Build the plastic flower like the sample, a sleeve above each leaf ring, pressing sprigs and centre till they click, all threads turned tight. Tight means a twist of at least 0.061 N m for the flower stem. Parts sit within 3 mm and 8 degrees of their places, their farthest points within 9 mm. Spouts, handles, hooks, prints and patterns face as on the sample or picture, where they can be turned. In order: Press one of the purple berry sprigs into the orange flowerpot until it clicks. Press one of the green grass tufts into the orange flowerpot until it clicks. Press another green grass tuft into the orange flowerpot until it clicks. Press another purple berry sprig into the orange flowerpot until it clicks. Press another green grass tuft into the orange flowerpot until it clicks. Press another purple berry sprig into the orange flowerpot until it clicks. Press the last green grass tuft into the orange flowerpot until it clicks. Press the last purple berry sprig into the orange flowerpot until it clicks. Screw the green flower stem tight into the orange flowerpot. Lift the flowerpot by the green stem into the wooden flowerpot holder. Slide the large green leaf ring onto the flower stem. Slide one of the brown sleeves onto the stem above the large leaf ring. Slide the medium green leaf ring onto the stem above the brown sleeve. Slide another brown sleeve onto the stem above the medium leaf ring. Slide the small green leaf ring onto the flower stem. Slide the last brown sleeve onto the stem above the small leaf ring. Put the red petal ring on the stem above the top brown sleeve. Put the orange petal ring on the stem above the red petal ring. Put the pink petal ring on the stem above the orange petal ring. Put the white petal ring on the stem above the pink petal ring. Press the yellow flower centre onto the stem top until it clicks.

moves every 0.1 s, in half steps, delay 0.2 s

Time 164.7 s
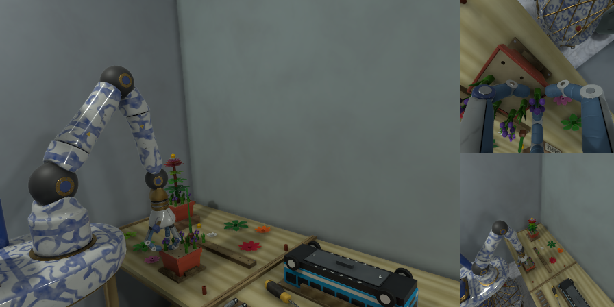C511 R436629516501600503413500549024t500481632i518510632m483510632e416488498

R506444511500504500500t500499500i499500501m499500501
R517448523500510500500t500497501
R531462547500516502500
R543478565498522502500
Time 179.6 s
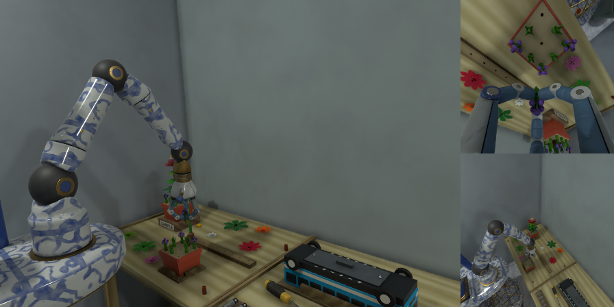C511 R451611523494599510414490549006t500488632i509505632m491505633e414483491

R488542417494500499500
R492550436
R495548462
R499540482498500500500
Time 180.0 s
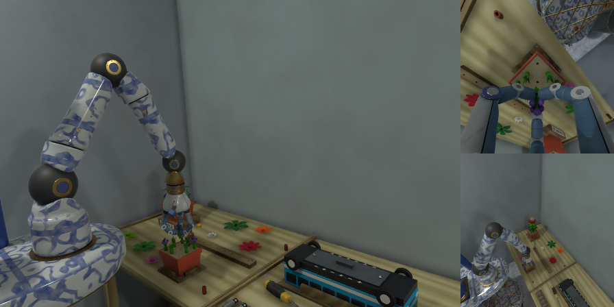C511 R449618507495600507413492549006t500488632i509505632m491505633e420483486

R499524494
R500510498
R500502500
hold
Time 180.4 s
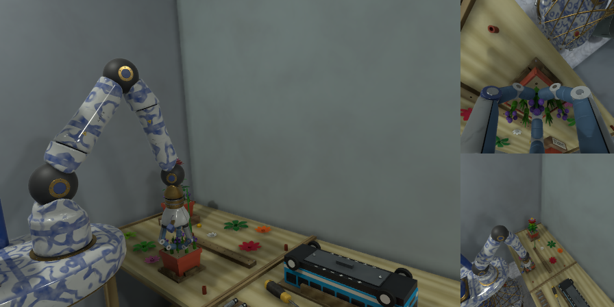C511 R449625503495600507413493549007t500488632i509505632m491505633e426486487

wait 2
R502500500
hold
R500500500
hold
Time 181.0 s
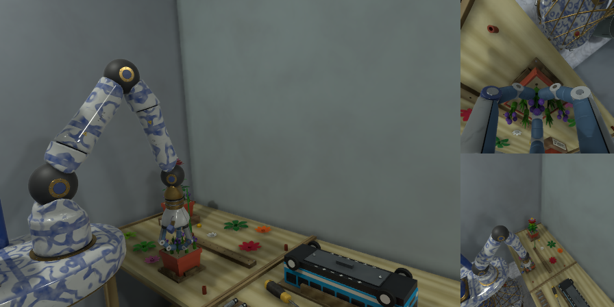C511 R449625503495600507413493549007t500488632i509505632m491505633e426487487

R500500500500502498500
R498506500501508496500
R496512501501514496500
R498514500502512498500
R500512500
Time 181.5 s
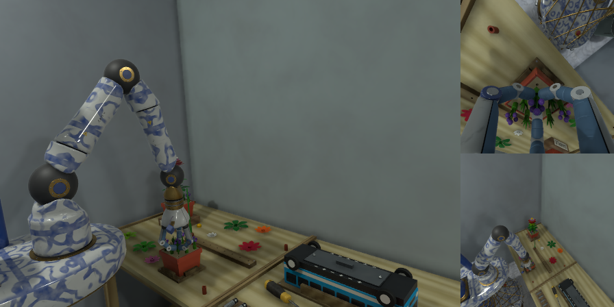C511 R448626503498600507416494554007t500488632i509505632m491505633e426487487

R500510500
R500508500
hold
hold
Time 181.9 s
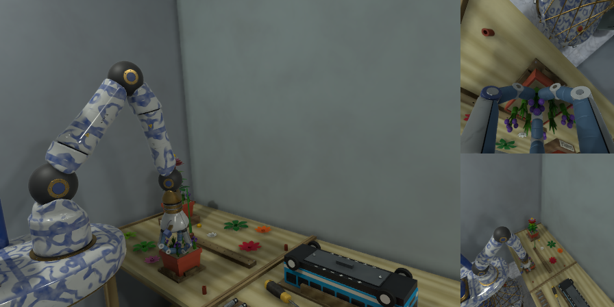C511 R448629504498600508417494556007t500488632i509505632m491505633e429489487

hold
R500506500t500509493i488493491m513493489
R500512500t500515488i480488482m521488480
R500516500t500519483i476485474m525486472
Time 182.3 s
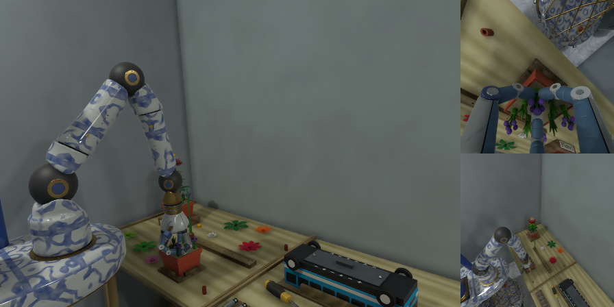C511 R448630503498600508417494556007t500488632i509505632m491506633e429489487

R500518500t500519484i475485474
R500522500
R500526500m525485473
R500526500i475485475m525485474
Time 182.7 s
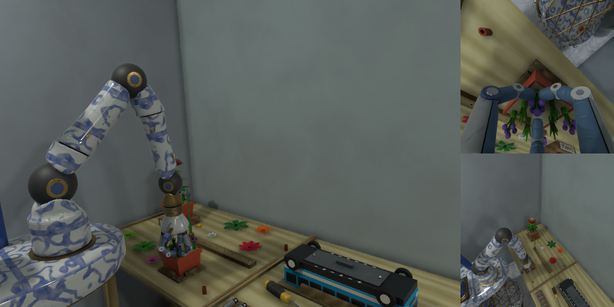C511 R448630504499600508417494556007t500488631i510506631m490506631e431490487

Rt500514490i480488483m521488482
R500514500t500505497i492495495m508495495
R500504500t500499501i499500501m500500501
R500502500i501500501
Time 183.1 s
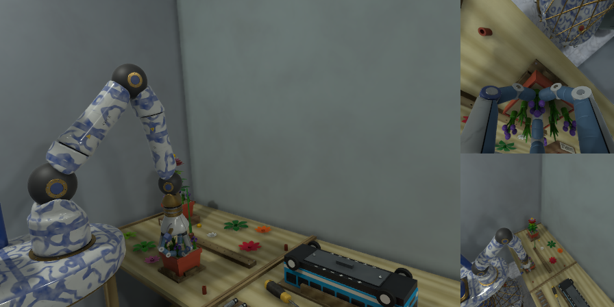C511 R448631504499600508417494556007t500488630i510506631m490506631e431490487

R500500500t500498500i502501500m498501500
R500498500t500497500m498502501
Rt500493500i506504500m493504500
Rt500491501i508505501m491505501
Rt500494501i508504501
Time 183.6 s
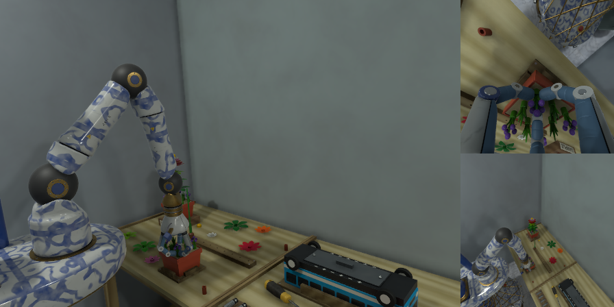C511 R448630504498600508417494556012t500485631i511507631m489507632e430490487

Rt500497501
Rt500499501i503501501
Rt500504501i498499501m502498500
R500490500t500504499i497499499m503498498e487494507
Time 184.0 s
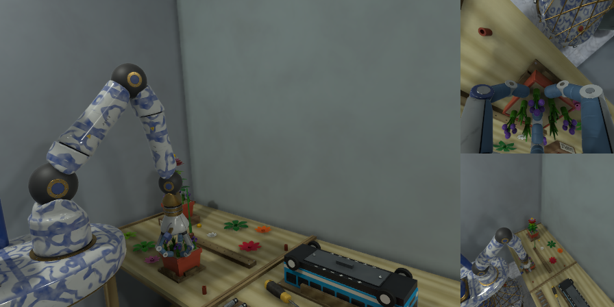C511 R448630504498600508417494556029t500478632i519511632m481511633e430490487

R500478500t500510495i489494493m512493493
R498462500t500502500i497498500m503499500
R498448500t500505497i492495496m507496496
R500432508t500511493i487491490m513492490
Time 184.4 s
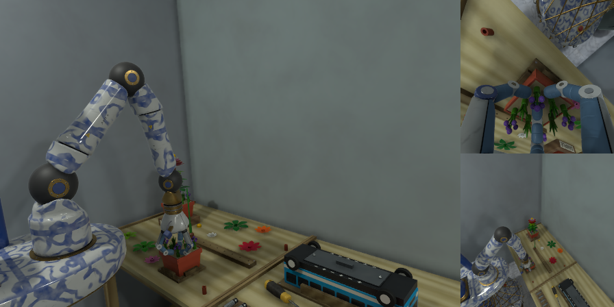C511 R448627504498600508417494556018t500483631i514509630m486508630e426487487

R500424522500498498500t500512491i486490487m515490486
R503426546498496498500t500507496i492494494m511493491
R502434567498494500500t500503499i497497499m507495493
R503438581498492500500t500501500i501499502m505496494
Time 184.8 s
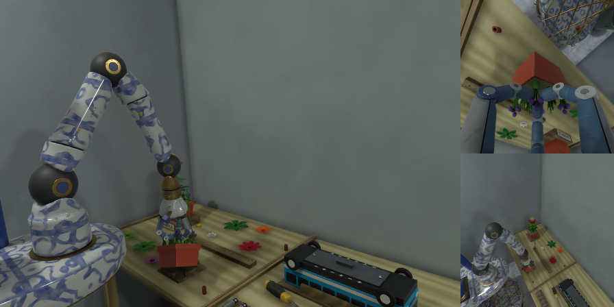C511 R448614507499600507417495555014t500485629i511507628m486509632e412479486

R504440587498490500500t500499500i502501503m503496496
R503446593498490498500t500499500i502501501m502497497
R502456595498490498500t500499500i501501500m500499498
R502462595498490500500i501501500m500500499e487518541
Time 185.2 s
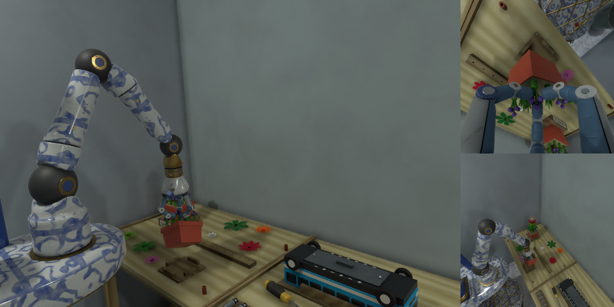C511 R449601524499600505413496550017t500483631i514508631m486508631e405479489

R504466597498490500500i500500499m501499498
R504468599500490498500t500503498i497498498m504497496
R504474597500490498500t500507497i492496496m508496496
R504484597498490498500t500508496i491495494m509496495
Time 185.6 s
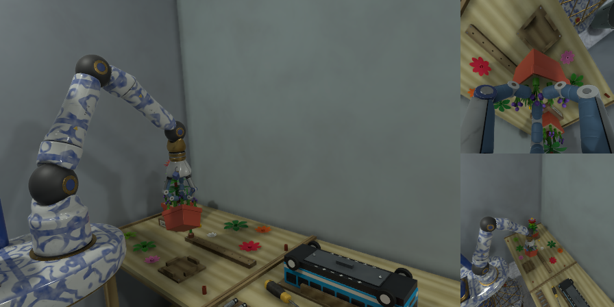C511 R449593545499600502410498543019t500482631i515509631m485508630e403483499

R502490595498490500500t500498502i503502503m497503504
R501494583500490500500t500495504
R503498569500492500500
R502504540
